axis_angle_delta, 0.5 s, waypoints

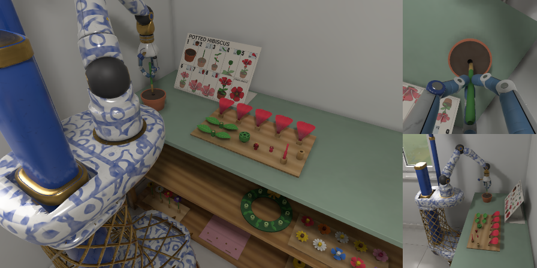R 456 231 174, 0 1 -100, 12 99 1, 6, tips 0 -9 147, 10 6 146, -10 6 146. Camera -336 -548 669, 67 43 -61, 54 -84 0

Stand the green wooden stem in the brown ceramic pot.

position: 0.1 0.1 -2.7; rotation: -0.99 0.13 0.08 1.7; gripper: 0.0; thumb: 0.0 0.4 -0.2; index: -0.4 -0.2 -0.2; middle: 0.4 -0.2 -0.2
